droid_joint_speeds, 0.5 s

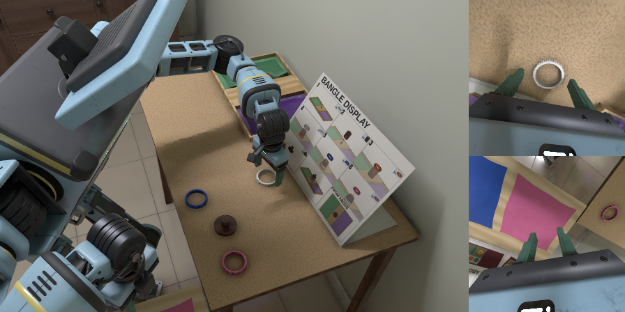R joints 141 75 -93 139 106 -97 80, 333 -302 219, 0 1 -100, 26 97 1, 40. L joints 103 47 -85 103 -103 86 -75, 503 239 36, 0 0 -100, -76 65 0, 88. Torso joints 372. Base. Camera 595 -605 1011, -16 66 -73, 97 24 1

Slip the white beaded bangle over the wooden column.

[0.00, 0.00, 0.00, 0.00, 0.00, 0.00, 0.00, 0.63, -0.03, 0.02, -0.01, 0.00, -0.02, -0.03, -0.01, 0.28, 0.000, 0.000, 0.000, 0.000]
